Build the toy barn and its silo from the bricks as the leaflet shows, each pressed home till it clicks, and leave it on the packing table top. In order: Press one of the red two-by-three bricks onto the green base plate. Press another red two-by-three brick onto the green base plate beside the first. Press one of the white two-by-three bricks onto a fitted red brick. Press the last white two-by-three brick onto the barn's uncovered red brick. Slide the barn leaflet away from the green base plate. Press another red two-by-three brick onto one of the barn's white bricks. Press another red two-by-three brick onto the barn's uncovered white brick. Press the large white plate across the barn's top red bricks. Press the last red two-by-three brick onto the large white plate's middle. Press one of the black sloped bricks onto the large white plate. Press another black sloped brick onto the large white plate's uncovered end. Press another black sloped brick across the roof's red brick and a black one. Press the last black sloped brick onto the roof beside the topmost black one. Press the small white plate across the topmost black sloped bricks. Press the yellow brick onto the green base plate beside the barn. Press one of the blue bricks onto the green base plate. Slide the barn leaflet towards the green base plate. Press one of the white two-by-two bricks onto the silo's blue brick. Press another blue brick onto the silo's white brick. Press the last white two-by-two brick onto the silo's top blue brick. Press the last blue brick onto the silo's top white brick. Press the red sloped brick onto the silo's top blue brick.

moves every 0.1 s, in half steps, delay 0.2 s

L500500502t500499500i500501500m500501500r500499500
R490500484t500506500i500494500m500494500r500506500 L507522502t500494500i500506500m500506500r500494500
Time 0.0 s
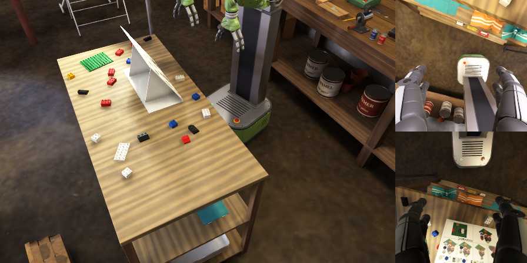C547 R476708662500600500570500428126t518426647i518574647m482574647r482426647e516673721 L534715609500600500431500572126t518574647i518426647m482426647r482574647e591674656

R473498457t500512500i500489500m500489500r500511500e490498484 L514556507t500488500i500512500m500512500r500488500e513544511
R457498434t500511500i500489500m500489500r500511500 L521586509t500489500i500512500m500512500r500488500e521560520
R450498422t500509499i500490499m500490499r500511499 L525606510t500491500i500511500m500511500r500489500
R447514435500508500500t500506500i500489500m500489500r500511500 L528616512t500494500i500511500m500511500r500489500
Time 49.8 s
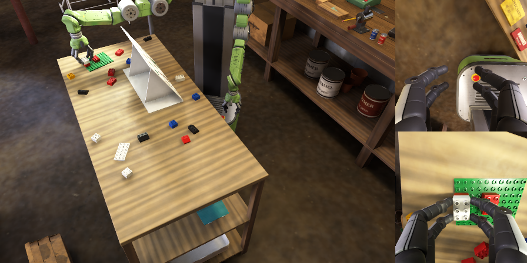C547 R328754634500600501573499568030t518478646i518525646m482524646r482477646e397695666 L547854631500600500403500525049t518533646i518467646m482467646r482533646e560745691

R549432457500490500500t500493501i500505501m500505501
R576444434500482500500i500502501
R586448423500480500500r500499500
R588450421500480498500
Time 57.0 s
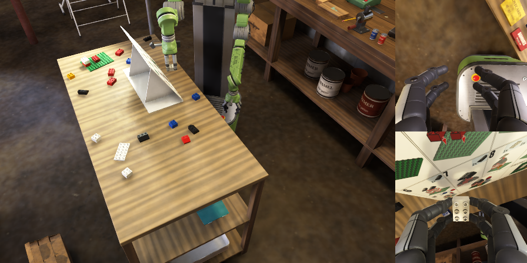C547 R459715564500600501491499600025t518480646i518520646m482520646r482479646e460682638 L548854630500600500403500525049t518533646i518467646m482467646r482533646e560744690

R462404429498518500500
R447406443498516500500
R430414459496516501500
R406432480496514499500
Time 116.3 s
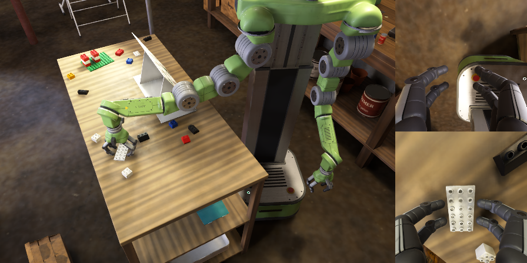C547 R409765467500600500600500491051t519466633i518533632m482533633r482467633e482705492 L652854478500600500400500494049t518533646i518467646m482467646r482533646e645746539

Ri500496500m500496500r500504500
Ri500495500m500495500r500501500
Rt500498503i500499500m500499500r500501500
Rt500501501i500496498m500495498r500506498
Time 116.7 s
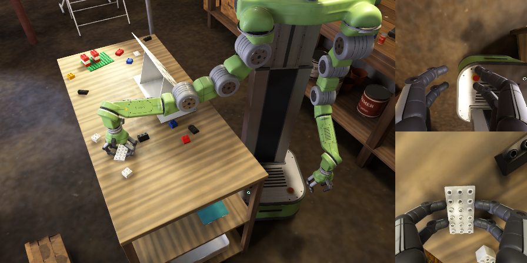C547 R409765467500600500600500491044t519469631i518529631m482529631r482470631e482705492 L652854478500600500400500494049t518533646i518467646m482467646r482533646e645746539

Rt500505500i500492496m500492496r500511496
R502496501i500491496m500491496
R502490501t500502500i500496499m500496499r500505499
R502486501
R503480503t500502500i500496500m500496500r500506499
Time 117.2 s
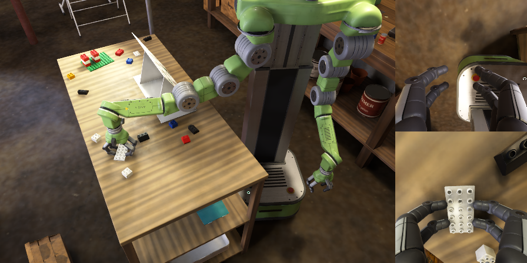C547 R409765467500600500600500490041t519470632i518527629m482528629r482471630e482705492 L652854478500600500400500494049t518533646i518467646m482467646r482533646e645746539

R504464507500502500500i500495499m500495499r500507498
R508448517500508500500t500503499i500494498m500494498r500508497
R522434548500526500500
R534424580500542500500
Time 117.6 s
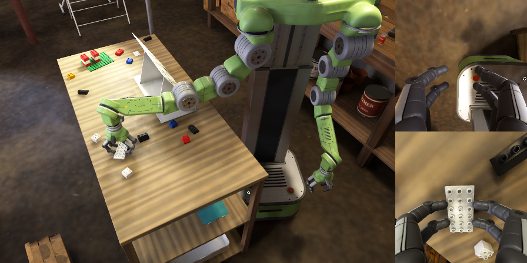C547 R410758469500600500599500488041t519470632i518527630m482527630r482471631e483704493 L652854478500600500400500494049t518533646i518467646m482467646r482533646e645745539

R540420595500550500500t500503499m500493498r500509497
R541420599500554498500e535462549 Le500502500
R543422601500554498500e541438548 Le500504502
R543424599501552498500i500495498m500495498r500508497e542430545 Le500504502
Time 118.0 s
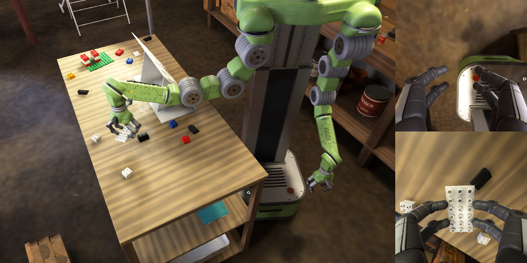C547 R417743485499600499591501459041t519471632i518527630m482527630r482471631e490702503 L652854478500600500400500494049t518533646i518467646m482467646r482533646e645746539

R537434586501546498500e532442538 Le500504502
R529448567501536498500t500501499i500497499m500497499r500505498
R518472539501520498500
R507490513501508498500
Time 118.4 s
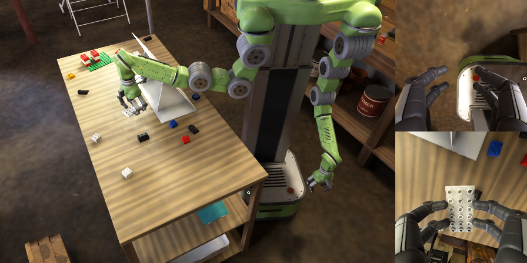C547 R425727506498600499569500427041t519471632i518527630m482527630r482471631e498690511 L652854478500600500400500494049t518533646i518467646m482467646r482533646e645746540

hold
Rt500501500m500498500
Ri500498500
R502498501 B497498500
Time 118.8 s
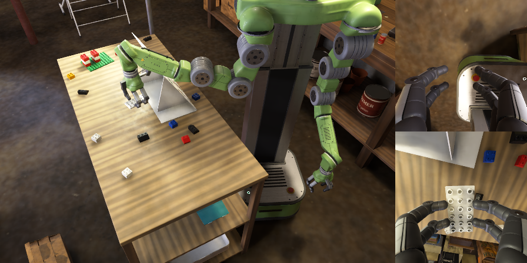C547 R426726507499600500566500425041t519470631i518527630m482527630r482471631e499689512 L652854478500600500400500494049t518533646i518467646m482467646r482533646e645746540

Rm500497499 B491496500
Ri500497499 B483493500
B476490500
B470487500
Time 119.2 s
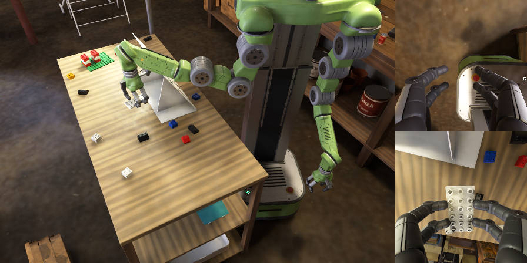C547 R425726509499600500566501425041t519471631i518528631m482528631r482472630e497689515 L651854480500600500400500494049t518533646i518467646m482467646r482533646e643746543

B465484500
B459481500
Rr500504499 B454479500
B449478500
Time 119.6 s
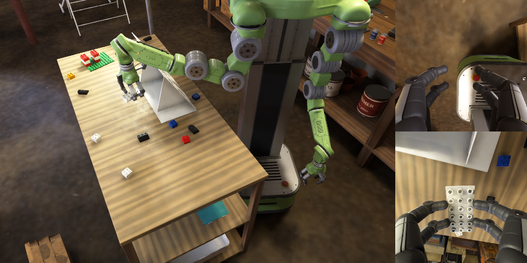C547 R417726526499600500566500425041t519471631i518528631m482528631r482472630e489689530 L642854496500600500400500494049t518533646i518467646m482467646r482533646e636746558

B446476500
B442475499
B439473499
B437472500
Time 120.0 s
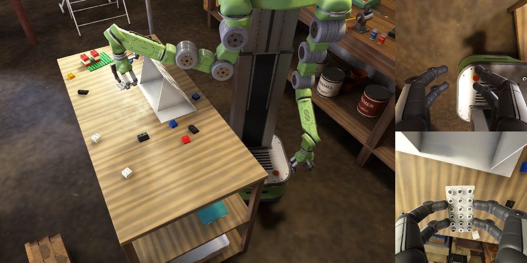C547 R406726545500600500566500425041t519471631i518528631m482528631r482472631e477689553 L632854516500600500400500494049t518533646i518467646m482467646r482533646e624746581

B436471500
B435472500
B435471500
B436471500
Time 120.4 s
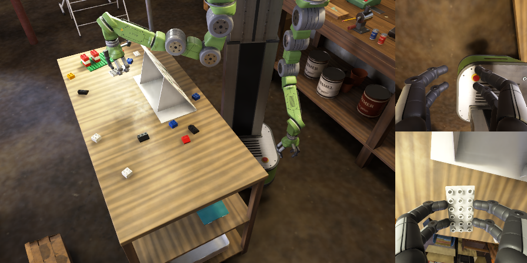C547 R391726577500600500566500425041t519471631i518528631m482528631r482472631e463689581 L616854547500600500400500494049t518533646i518467646m482467646r482533646e610746609

B437472500
B439474500
B442475500
B446476499
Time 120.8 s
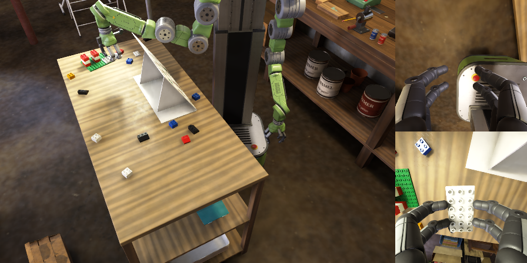C547 R377726604500600500566500425041t519471631i518528631m482528631r482472631e450689608 L603854574500600500400500494049t518533646i518467646m482467646r482533646e596746636

B450477499
B454480500
B459482500
B465484500
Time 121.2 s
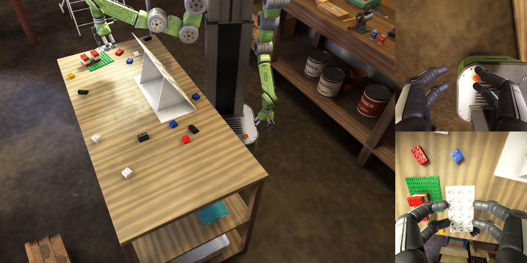C547 R365726626500600500566500425041t519471631i518528631m482528631r482472631e438689630 L591854596500600500400500494049t518533646i518467646m482467646r482533646e585746658

B471487500
B477490500
B484493500
B491496500
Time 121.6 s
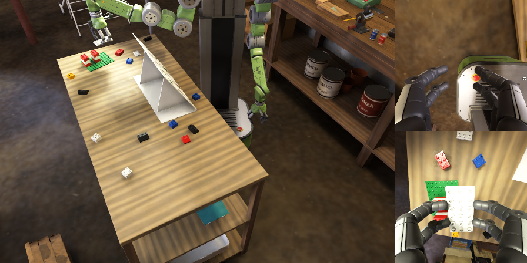C547 R359726638500600500566500425041t519471631i518528631m482528631r482472631e432689643 L585854608500600500400500494049t518533646i518467646m482467646r482533646e578746671

hold
hold
hold
hold
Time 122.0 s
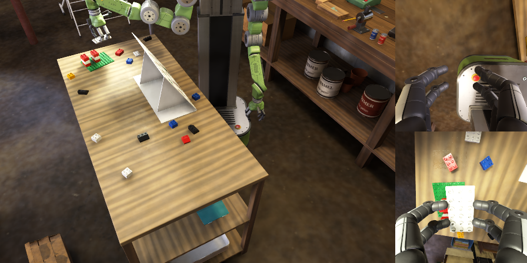C547 R358726641500600500566500425041t519471631i518528631m482528631r482472631e431689645 L583854611500600500400500495049t518533646i518467646m482467646r482533646e577746673

hold
R474516502
R446532499e454508497
R425546496
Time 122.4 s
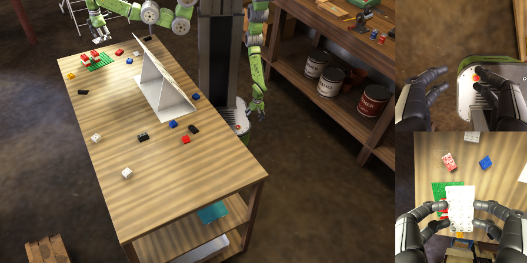C547 R356727641500600500566500425041t519471631i518528631m482528631r482472631e428690645 L584854611500600500400500495049t518533646i518467646m482467646r482533646e577746673

R414554494
R419554495499498502500
R435548497
R465542500
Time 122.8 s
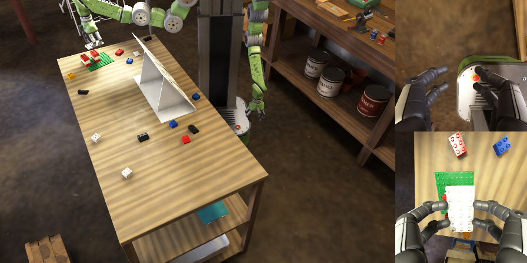C547 R340737640501600500566499425041t519471632i518528631m482528630r482472631e413691644 L583854611500600500400500495049t518533646i518467646m482467646r482533646e577746673

R490534500
R502518500
hold
hold
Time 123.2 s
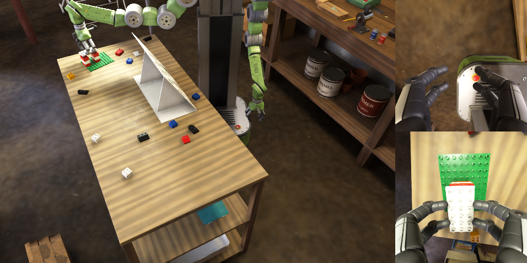C547 R334746640501600500566499425041t519471632i518528631m482528630r482472631e410694644 L584854611500600500400500495049t518533646i518467646m482467646r482533646e577746673

hold
R501502498
R503504497
hold
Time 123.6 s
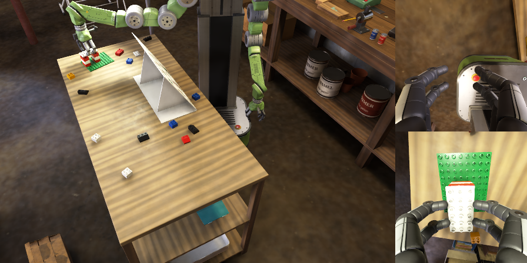C547 R334746640500600499566500425041t519471632i518528631m482528630r482472631e410695644 L584854611500600500400500495049t518533646i518467646m482467646r482533646e577746673

R504500499
R502502500
R502504500
R502508500
